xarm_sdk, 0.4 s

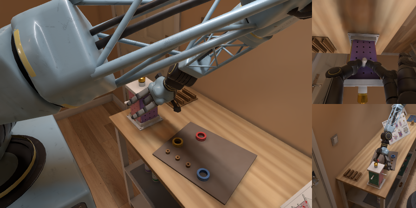R 567 321 963, -4 65 -76, -100 -2 4, 8, tips 0 -17 175, 30 105 172, 0 14 178, -30 94 177. Base. Camera 158 -308 1474, 46 68 -57, 81 -58 -3
arm.set_servo_cartesian([567.1, 321.3, 962.6, 177.3, 40.2, -90.4])
arm.set_gripper_position(44)
arm.move_thumb(0.0, -16.8, 175.3)
arm.move_index(30.3, 104.8, 172.4)
arm.move_middle(0.0, 14.3, 178.1)
arm.move_ring(-30.3, 94.3, 176.5)
base.move(0.0, 0.0, 0.0)

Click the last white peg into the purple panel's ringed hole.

arm.set_servo_cartesian([566.8, 321.7, 962.4, 177.3, 40.2, -90.4])
arm.set_gripper_position(137)
arm.move_thumb(0.0, -25.3, 175.4)
arm.move_index(30.3, 116.3, 164.8)
arm.move_middle(0.0, 22.5, 177.9)
arm.move_ring(-30.3, 112.5, 166.4)
base.move(0.0, 0.1, 0.0)
